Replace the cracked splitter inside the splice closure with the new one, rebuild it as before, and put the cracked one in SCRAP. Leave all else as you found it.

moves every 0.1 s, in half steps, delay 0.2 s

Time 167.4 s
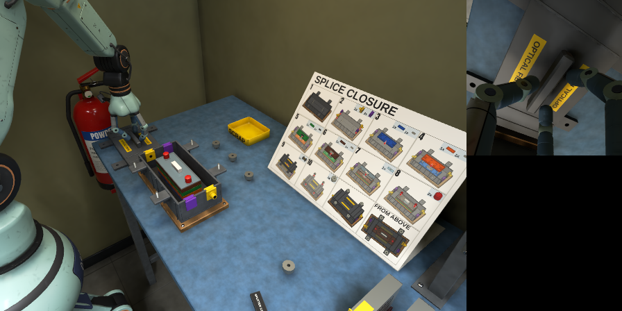C537 R415628454500600500582500558046t500481647i531520647m469519647e402504395

R500466500t500499500i495496500m506496500
R499488502i492495500m507496500
Rm505497500
hold
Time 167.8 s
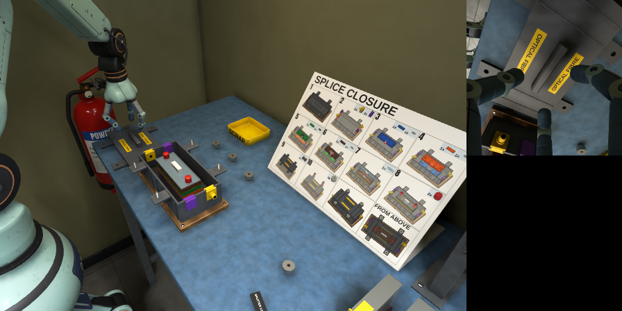C537 R414618454500600500582500558057t500467646i534520647m468519647e400499389

hold
Rt500493502i505503502m495503502
Rt500477505i519511504m481511504
Rt500466503i533519502m467519502
Rt500463498i534520498m465520498
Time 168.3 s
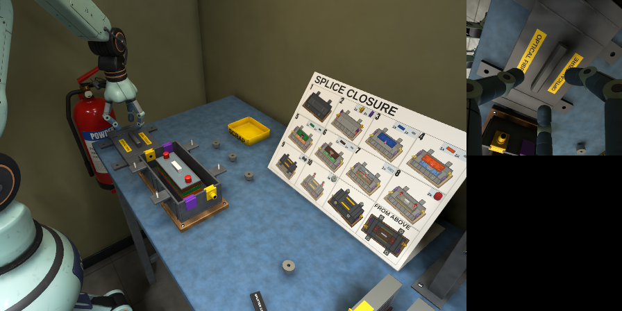C537 R414618454500600500582500558051t500467647i529517647m471517647e400499389

Rt500474495i524514495m476514495
Rt500485496
Rm496502498
hold
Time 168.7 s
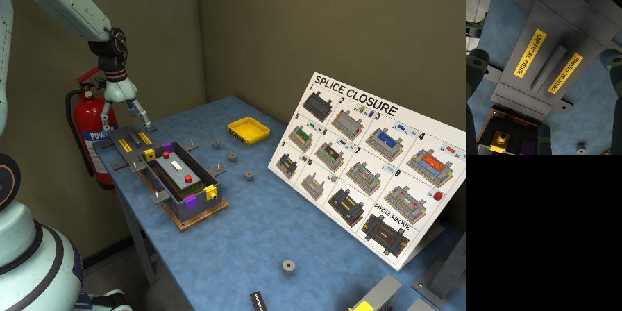C537 R414618454500600500582500558138t500423648i567539649m433539649e400499389

Rt500501500
R504498498t500508500i494496500m506496500
R512486489t500513500i489494500m510494500
R518474479t500512500i490494500m510494500
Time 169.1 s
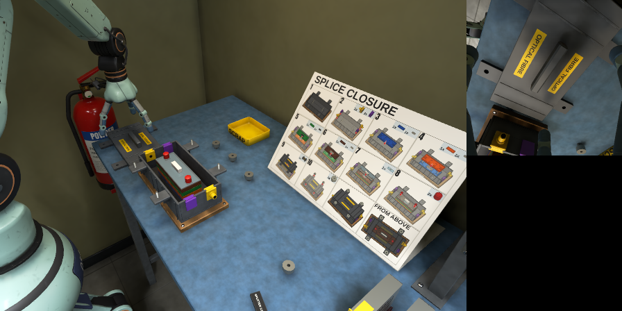C537 R414618454500600500582500558142t500417646i571541646m429541647e400499389

R525470471t500509500i490494500m509495500
R530474464t500506500i490494500m510495500
R534482462t500504500i490494500m510495500
R536490461t500505500i490494500m509494500
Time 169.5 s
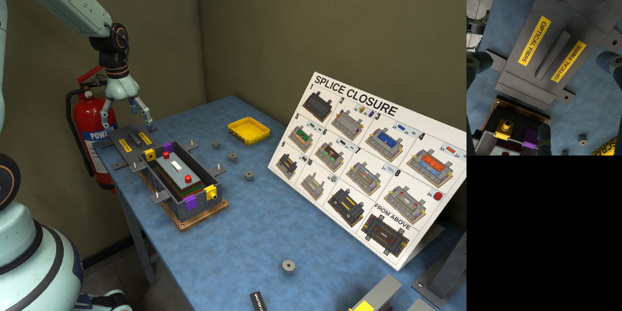C537 R418613450500600500582500558120t500432647i559534647m441534647e400497384

R537496460t500506500i490494500m509494500
R537498460t500508500i490494500m510494500
R535500460t500509500i490494497m510494499
R535500460t500509500i490494493m510494494
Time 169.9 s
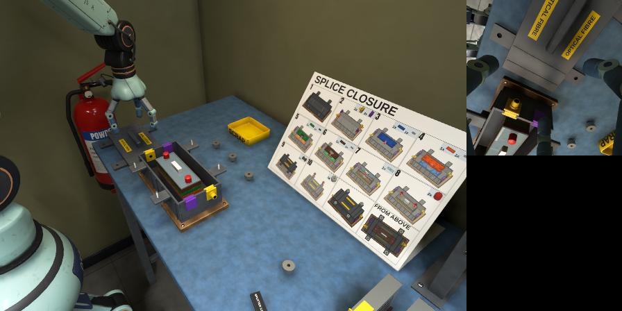C537 R426611441500600500582500558096t500439647i546526647m453527647e401494377

R537500460t500509500i489494488m511494490
R537500460t500508500i489494489m511494488
R537500460t500511493i490495493m509495491
R536500459t500512489i491495497m509495495
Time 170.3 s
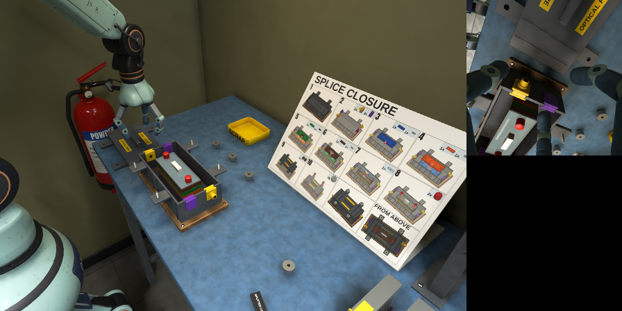C537 R434611432500600500582500558067t500450647i532518640m467519641e402493373

R536500459t500512487i495497499m508495498
R536500461t500511492i496497500m505497500
R537500460t500509496m503498500
R536500461t500507499i498499500
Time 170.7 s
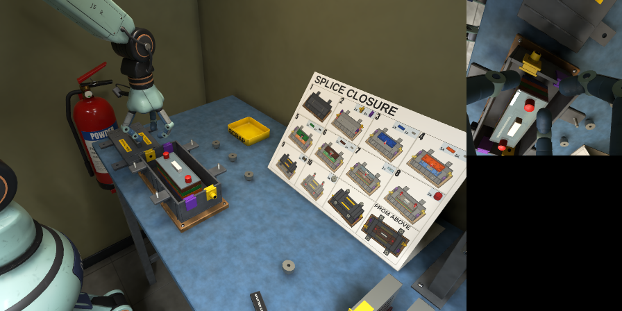C537 R442610423500600500582500558040t500466636i521513633m478513632e402492369

R530500467t500505500
R521500475t500504500
R510500488t500503500
hold
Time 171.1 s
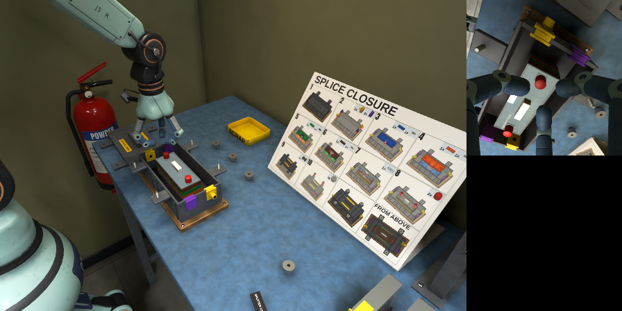C537 R449610415500600500582500558030t500476633i519511633m481511632e403492367

hold
R499504502
R499526502
R499548502
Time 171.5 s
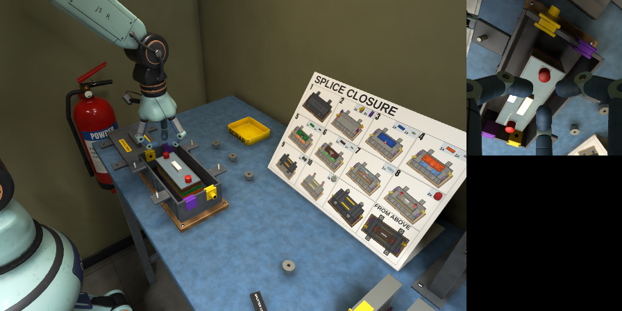C537 R451610413500600500582500558027t500478633i519511633m481511632e403492366

R501550503
R500540500
R498524499
hold
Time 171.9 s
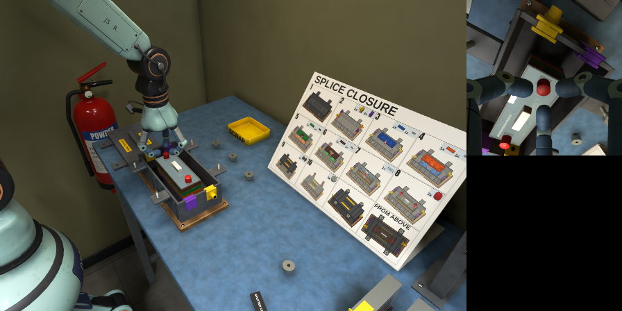C537 R451619414500600500582500558027t500478633i519511633m481511632e408494370

hold
hold
Rt500504500i496497500m504498500
hold
Rt500504500i496497500m504498500
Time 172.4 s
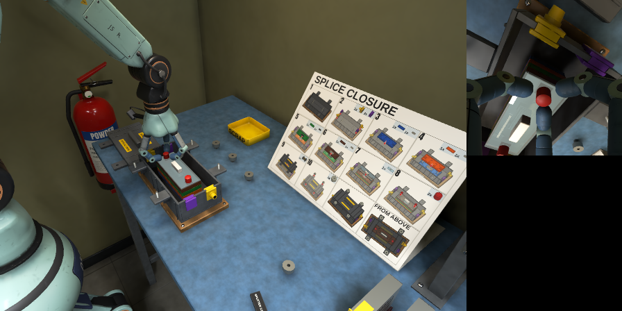C537 R451622414500600500582500558027t500478633i519511633m481511632e409495372

Rt500504500i495498500m504498500
Rt500504500i495498500m504498500
Rt500504500i495498500m504498500
Rt500499500i495497500m502499500
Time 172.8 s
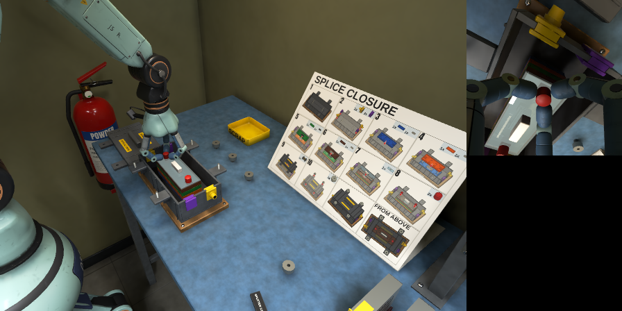C537 R451622414500600500582500558017t500484633i514508633m486508633e409495372

Rt500508494i488493490m512493491
Rt500518486i478487477m522487478
Rt500519485i476486474m524486475
R501498498t500516488i479488479m521488480
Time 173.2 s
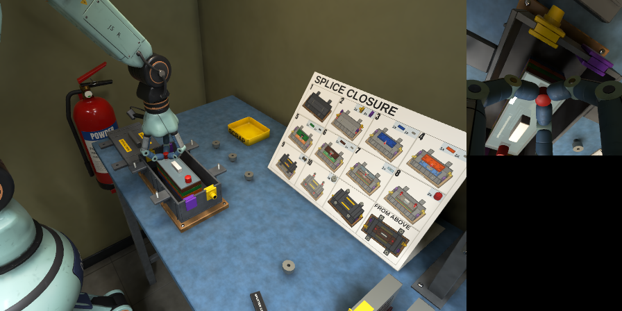C537 R451622414500600500582500558010t500486632i510506633m488507632e409495372

R501496498i479488478m522487479
R501492498t500518486i477487476m523487477
R501490498t500520484i475485472m525485473
R501486498t500522482i473484468m527484469
R500490500t500522481i472484467m528484468
R500492500
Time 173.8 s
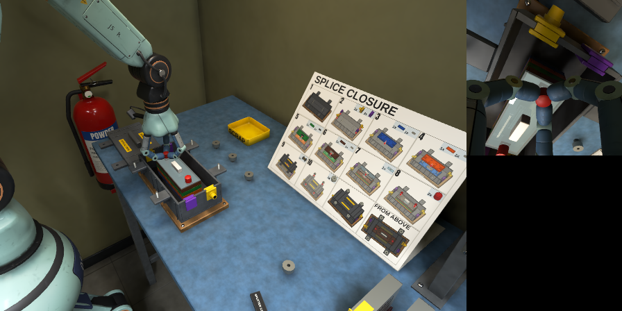C537 R451621414500600500582500558010t500486632i510506633m488507632e409495371

R500492500
R500492500
R500492500
R500494500
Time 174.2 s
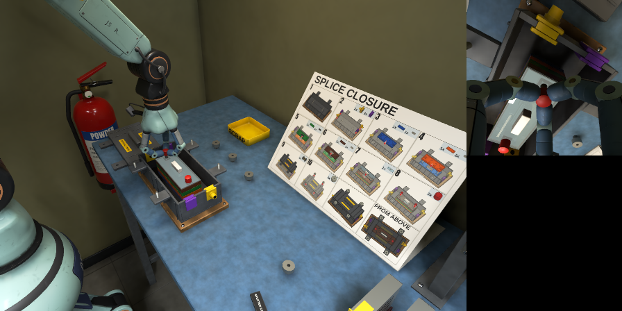C537 R451619413500600500582500558010t500487632i510506633m488507632e408494370

hold
hold
hold
R500494500t500519485i475485472m525485473
R501486503t500516488i478487477m522487479
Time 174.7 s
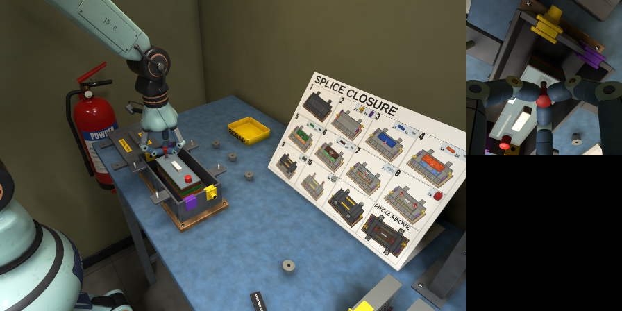C537 R451618414500600500582500558010t500487632i510506633m488507632e407494370

R506474520t500513490i481489481m519488482
R513466546t500512492i483490484m517489485
R521478579t500511493i484491485m516490486
R528496605t500510493i485491486m515491487
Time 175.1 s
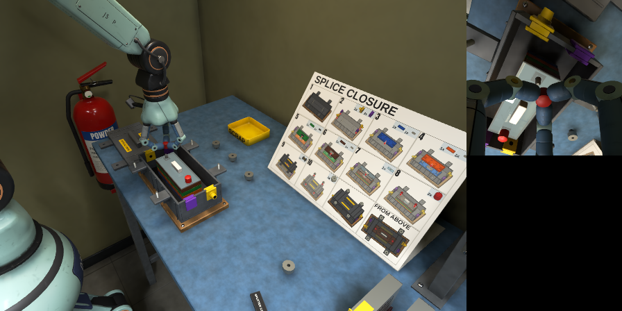C537 R451613417500600500582500558010t500487632i510506633m488507632e406493369

R533504616t500509494i486492487m514491488
R532506617i486492488
R530506616i487492488m513492489
R530510614t500508495
